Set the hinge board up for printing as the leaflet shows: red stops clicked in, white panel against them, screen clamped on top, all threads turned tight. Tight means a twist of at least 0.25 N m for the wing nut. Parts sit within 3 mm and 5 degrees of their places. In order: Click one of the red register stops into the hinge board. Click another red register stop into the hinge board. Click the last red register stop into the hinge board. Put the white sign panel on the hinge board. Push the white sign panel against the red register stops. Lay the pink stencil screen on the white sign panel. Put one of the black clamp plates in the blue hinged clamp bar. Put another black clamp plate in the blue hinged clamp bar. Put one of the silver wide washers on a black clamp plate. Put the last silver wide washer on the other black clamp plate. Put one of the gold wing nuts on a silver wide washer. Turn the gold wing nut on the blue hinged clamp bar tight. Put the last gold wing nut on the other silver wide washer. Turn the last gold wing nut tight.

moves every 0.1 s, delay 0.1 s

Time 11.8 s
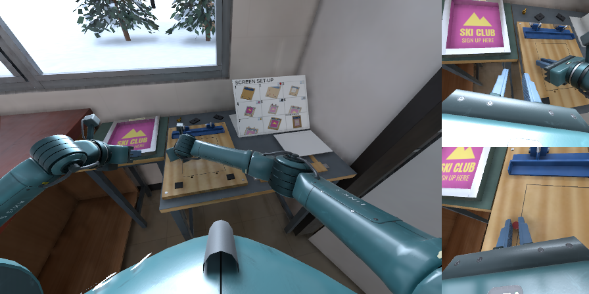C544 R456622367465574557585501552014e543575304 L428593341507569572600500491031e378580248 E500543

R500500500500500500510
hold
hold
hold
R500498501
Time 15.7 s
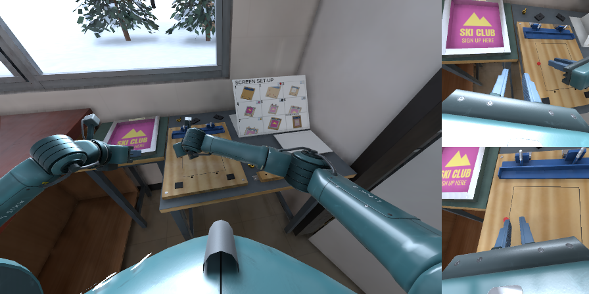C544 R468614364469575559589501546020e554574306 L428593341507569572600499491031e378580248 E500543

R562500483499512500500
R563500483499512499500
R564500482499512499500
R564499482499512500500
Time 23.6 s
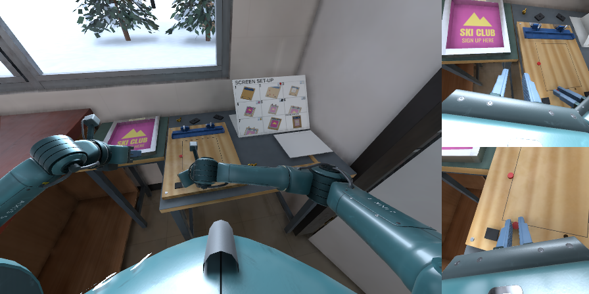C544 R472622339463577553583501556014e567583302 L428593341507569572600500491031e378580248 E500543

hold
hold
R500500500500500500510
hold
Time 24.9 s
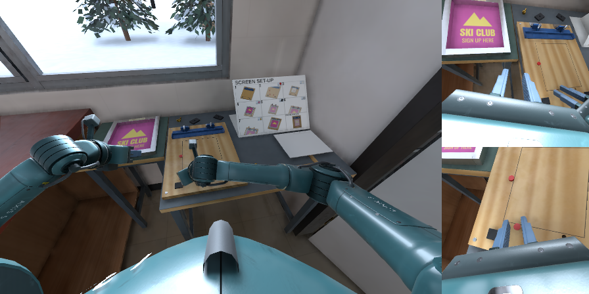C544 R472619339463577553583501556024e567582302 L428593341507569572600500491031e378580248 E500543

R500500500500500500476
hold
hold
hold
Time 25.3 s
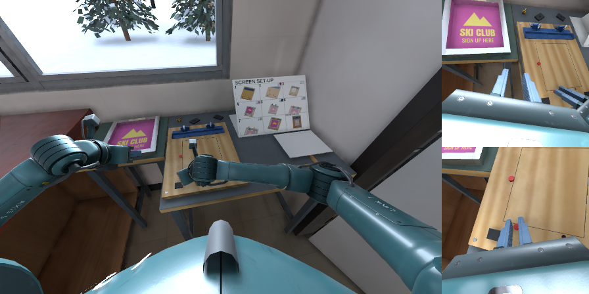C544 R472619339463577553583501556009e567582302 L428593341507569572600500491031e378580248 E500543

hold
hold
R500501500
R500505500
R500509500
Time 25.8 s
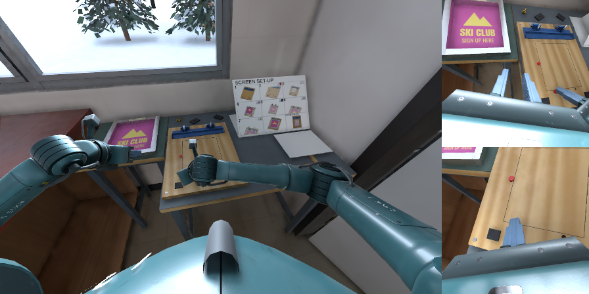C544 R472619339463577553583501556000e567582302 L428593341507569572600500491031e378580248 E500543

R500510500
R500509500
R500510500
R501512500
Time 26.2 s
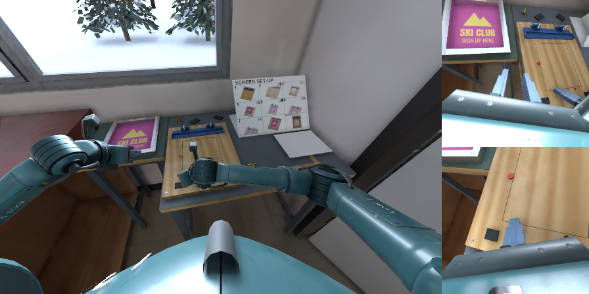C544 R472622340463576553583501556000e567583302 L428593341507569572600500491031e378580248 E500543

hold
R500510500
R500504500
R500497500
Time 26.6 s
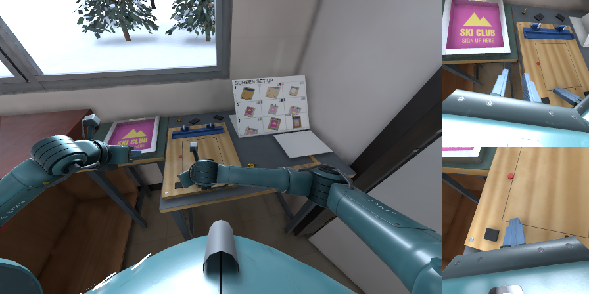C544 R472622340463576554583501556000e567583302 L428593341507569572600500491031e378580248 E500543

R500496500
R500496500
hold
hold
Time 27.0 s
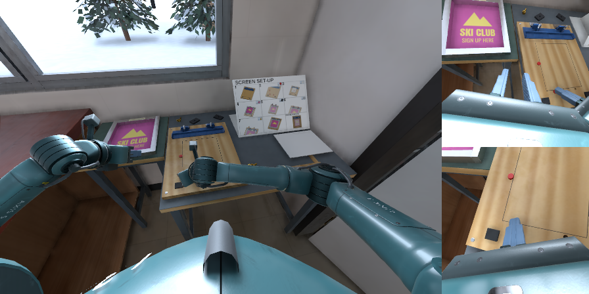C544 R472621339463577553583501556000e567582302 L428593341507569572600500491031e378580248 E500543

R503491500
R508482500500502500510
R525482501500506500500
R543487502499510500520e532494498
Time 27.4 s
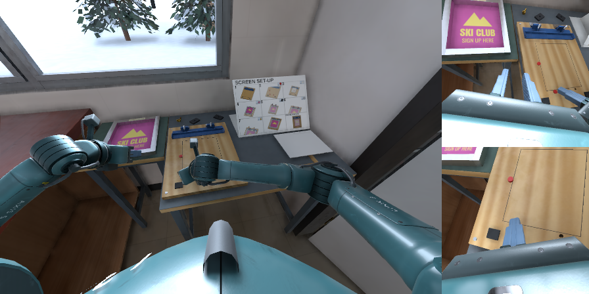C544 R474617339464577553583501555000e568581302 L428593341507569572600500491031e378580248 E500543

R558493502499514500500e542495492
R565497502500516500512
R568499502500516500500
R568500501499516500500
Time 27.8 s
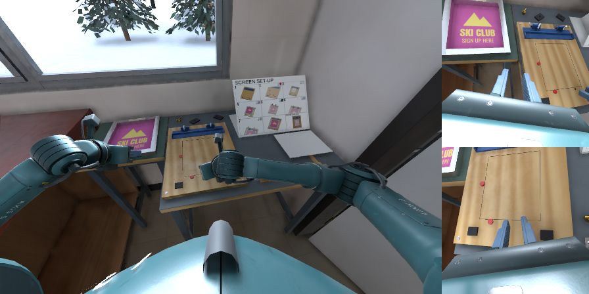C544 R497613340474577559592501539029e585579299 L428593341507569572600500491031e378580248 E500543

R569499501499517499500
R568499501500517499500e544489475
R569499502500516499500
R568499502499516500500
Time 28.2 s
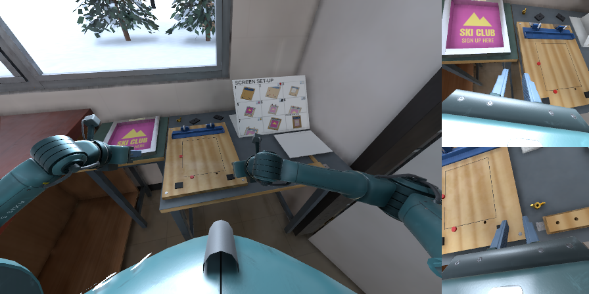C544 R526613340489577563599501515030e605577289 L428593341507569572600499491031e378580248 E500543

R566500500499516500500
R562499500500515500500
R552499500500512500500
R542499500500510499500
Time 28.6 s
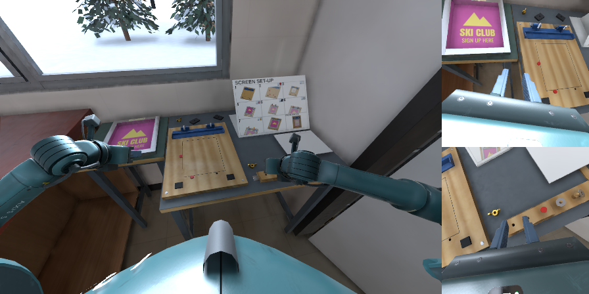C544 R554612341504578563600502492030e620571275 L428593341507569572600500491031e378580248 E500543

R529500500499507499500
R519500501500505500500
R510500501500503500500
hold
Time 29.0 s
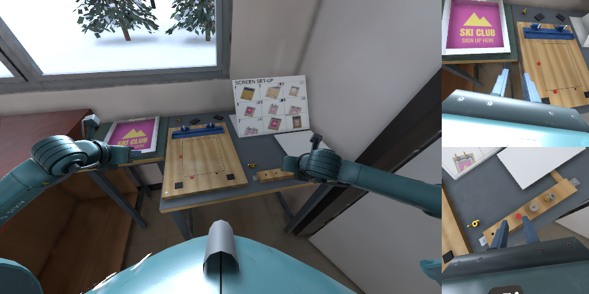C544 R568612341511578562598501481030e626566268 L428593341507569572600500491031e378580248 E500543

hold
hold
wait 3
R501505506
R502512512e498501505
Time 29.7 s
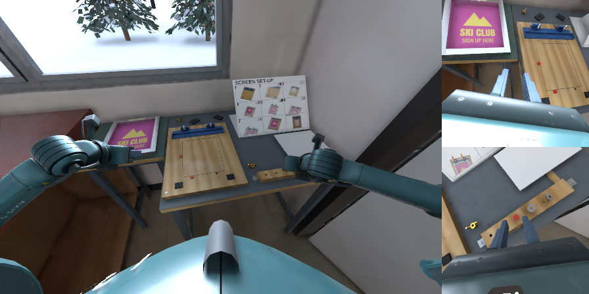C544 R569612341512578561598501480030e626566267 L428593341507569572600500491031e378580248 E500543

R503518515
R503520515501499500500
R502519509
R501514504
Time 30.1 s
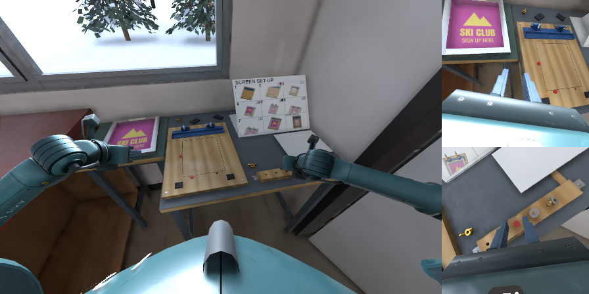C544 R570619347511578562598501481030e625568270 L428593341507569572600500491031e378580248 E500543

R500507501
hold
R500500500
R500500500500500500470
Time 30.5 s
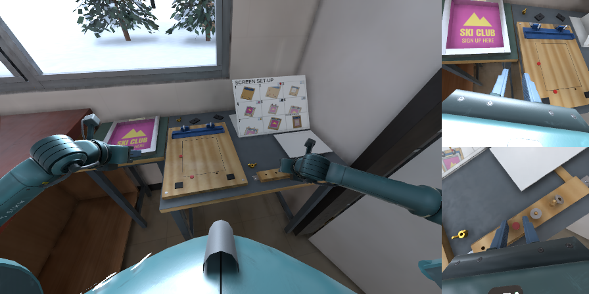C544 R570623348511578562598501481030e624569270 L428593341507569572600500491031e378580248 E500543

hold
hold
hold
hold
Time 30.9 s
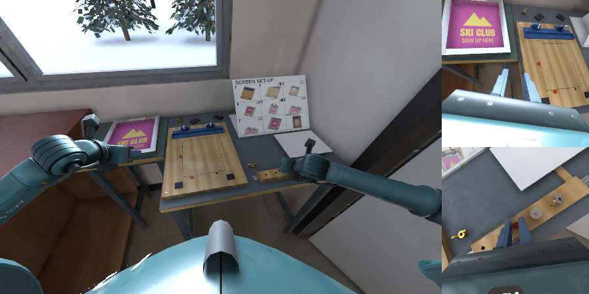C544 R570623348511578562598501481014e624569270 L428593341507569572600500491031e378580248 E500543

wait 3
R500490500
R498479500
R489474499500498500500
R476476499500494499500
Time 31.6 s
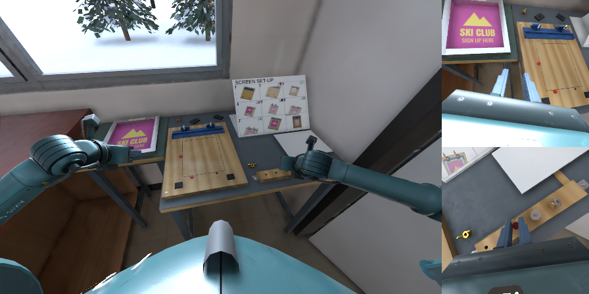C544 R570618348511578562598501481014e624568270 L428593341507569572600500491031e378580248 E500543

R457486499500490499500
R441496498500486500500e476511528
R433501497500484500500e470513531
R432501498500484500500e466514531
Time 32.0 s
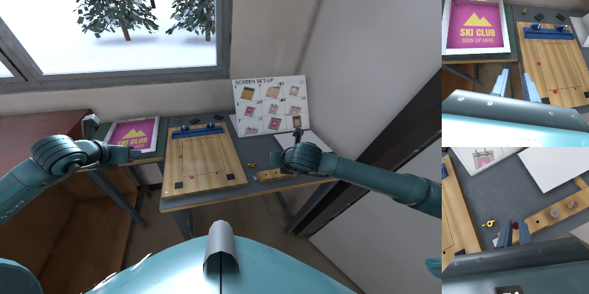C544 R553612347503578563600501495014e618570278 L428593341507569572600500491031e378580248 E500543

R432502497500484500500e463513530
R432501496500483500500
R434501496500484501500
R438502497500485501500
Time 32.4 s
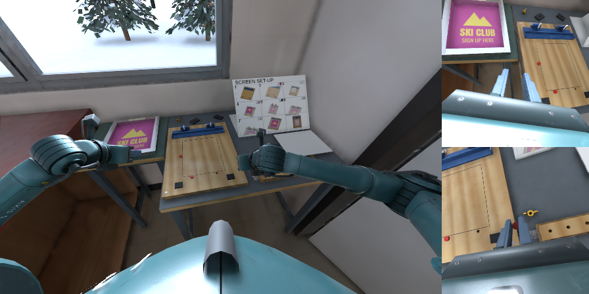C544 R523612346488578562598500519014e602576291 L428593341507569572600500491031e378580248 E500543

R447504497500487500500
R458506497500490500500
R475509498500494501500
R488512499500497501500
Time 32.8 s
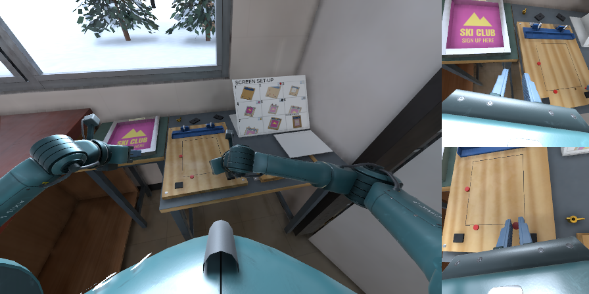C544 R500614345476578558593500537014e587579299 L428593341507569572600500491031e378580248 E500543

R496508499
hold
hold
hold
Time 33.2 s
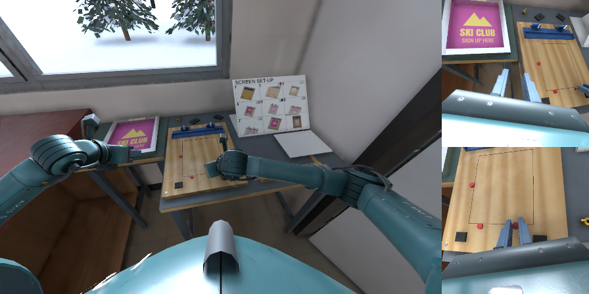C544 R497617344474577558592501540014e585581298 L428593341507569572600500491031e378580248 E500543

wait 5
R501502500
R501504500
R501505500e502498500
R500505500
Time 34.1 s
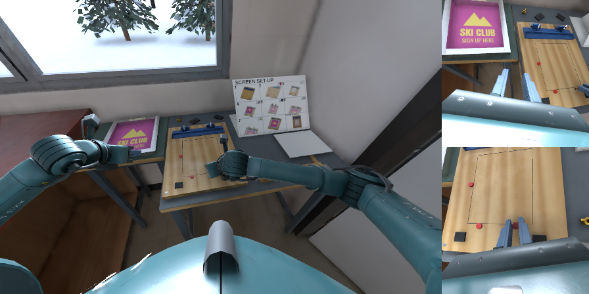C544 R497618344474577558592501540014e585581298 L428593341507569572600500491031e378580248 E500543

R500504500
R500504500
R500504500
R500504500
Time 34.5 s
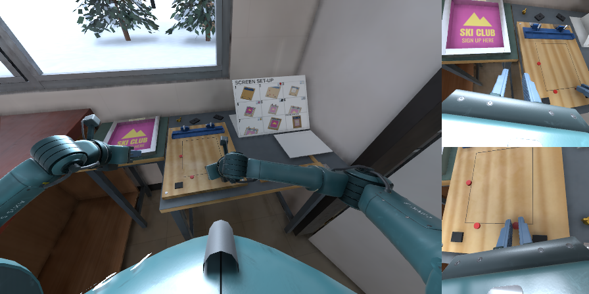C544 R497620344474577558592501540014e585581298 L428593341507569572600500491031e378580248 E500543

R500505500
R500505500
R500504500
hold
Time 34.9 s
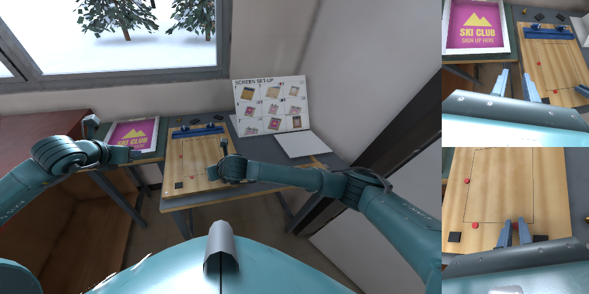C544 R497622344474577558592501540014e585582298 L428593341507569572600500491031e378580248 E500543

hold
hold
R500500500500500500510
hold
hold
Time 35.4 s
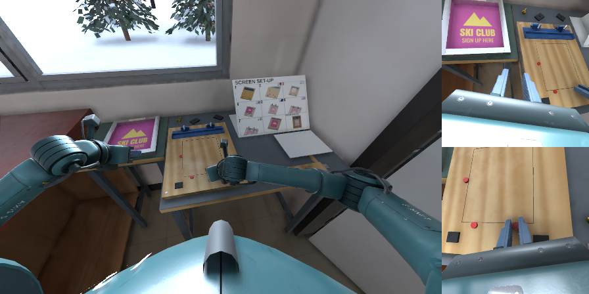C544 R497622344474577558592501540017e585582297 L428593341507569572600500491031e378580248 E500543

hold
R500498501
R500493501
R500492500
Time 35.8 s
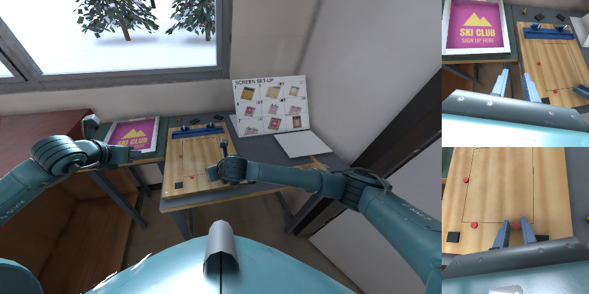C544 R497622344474577558592501540024e585582297 L428593341507569572600500491031e378580248 E500543

R500495500
R500498500
hold
hold
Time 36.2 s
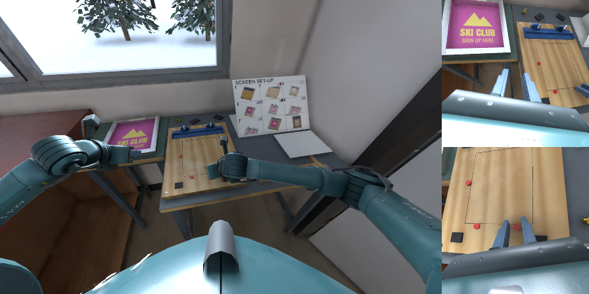C544 R497620345474577558592501540024e585581298 L428593341507569572600500491031e378580248 E500543

R500500500500499500476
hold
R500500500500500500500
hold
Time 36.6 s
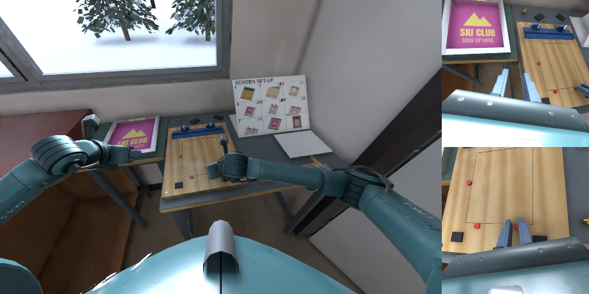C544 R497620345474577558591501541010e585581298 L428593341507569572600500491031e378580248 E500543

hold
hold
R500501500
R500504500
R500508500
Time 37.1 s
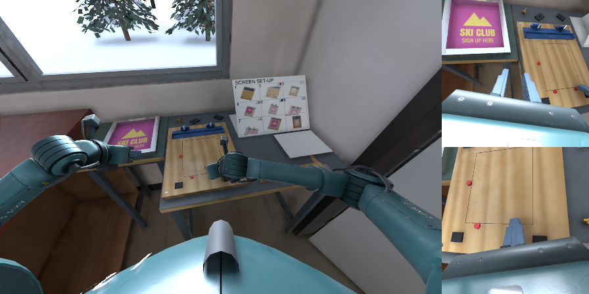C544 R497620345474577558592501540000e585581298 L428593341507569572600500491031e378580248 E500543

R500510500
R500510500
R501511500
R501512500
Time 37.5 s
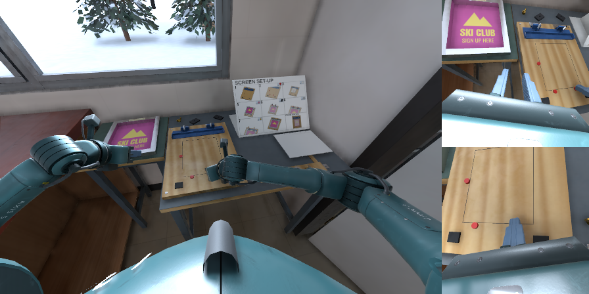C544 R497622345474577558592501540000e585582298 L428593341507569572600500491031e378580248 E500543

R501512500
R501511500
R501504500
R501498500
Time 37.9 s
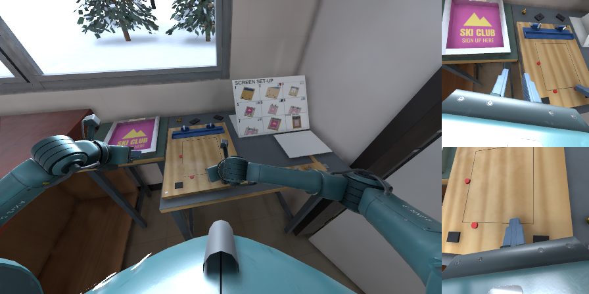C544 R497622345473576559591501540000e585583297 L428593341507569572600500491031e378580248 E500543

R500496500
hold
hold
hold
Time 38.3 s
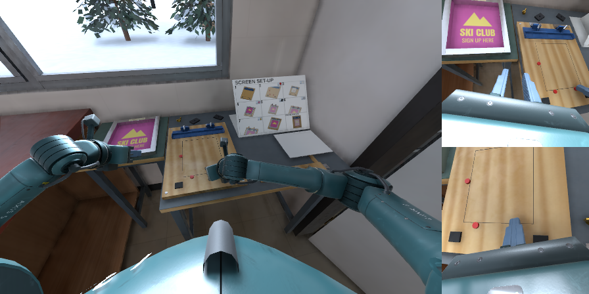C544 R497621344474577558592501540000e585582298 L428593341507569572600500491031e378580248 E500543

R501491502500502500500 L501492501
R502483503499505500500 L503485505499501500490
R505482509498514500500 L511489515497506501500
R508485514497524499500 L520499526496510501484
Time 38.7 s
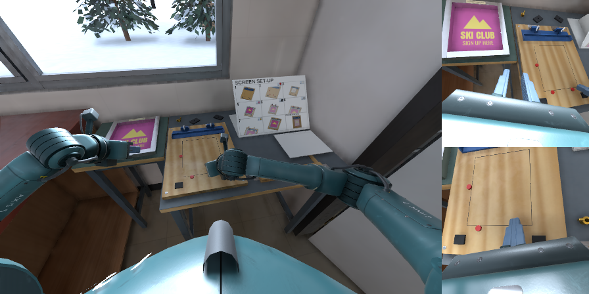C544 R498617346477578558594501535000e584581299 L429589343508570571599500489022e378580251 E500543

R509491518496530499500e473490514 L528510537495514501500
R510495518496532500500e474478518 L534518543494517501488
R511497518496533500500e474471519 L537522547494519502500
R511497518496533500500e474469517 L537523547494519503500
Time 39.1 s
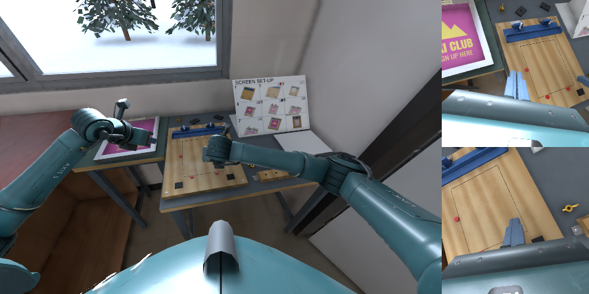C544 R502613353504582558600502491000e574576304 L442594359521576562595500468000e388584268 E500543

R511497517496533501500e474473513 L537524547494519503500
R510496516496533502500e474477509 L536523547494518503500
R508497514496529502500e476482506 L534522545495518504500
R507497512497525502500 L531521542496517504500
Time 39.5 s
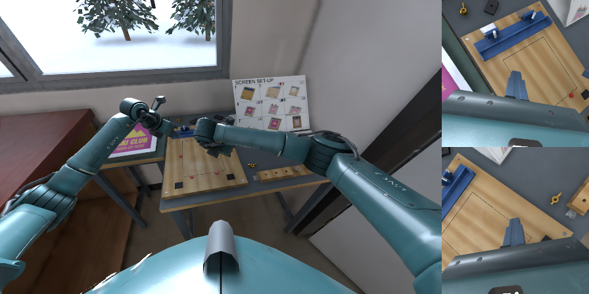C544 R506612360528585544583501445000e563564310 L457604380532582546582500443000e405584288 E500543

R505498509498518502500 L526518535497514503500
R503499506499512501500 L521514528497511503500
R501500502500506500500 L514510520498507502500
L509507513500504501500
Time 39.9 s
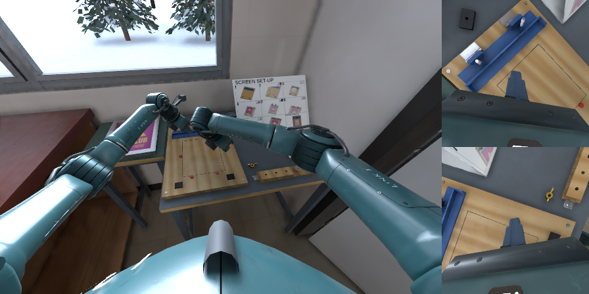C544 R508611364536587533567500426000e556561311 L468610394537586535569500427000e423575303 E500543

R500500500 L503504506500502501500
hold
hold
hold
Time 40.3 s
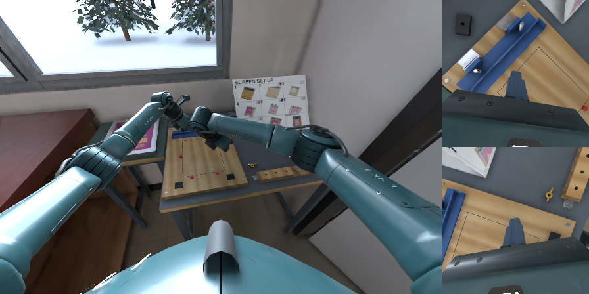C544 R508611364536587533567501426000e555561311 L470611396537587533567500426000e429572306 E500543

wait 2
B501499497
B506496487
B512492473
L502501501 B518487459
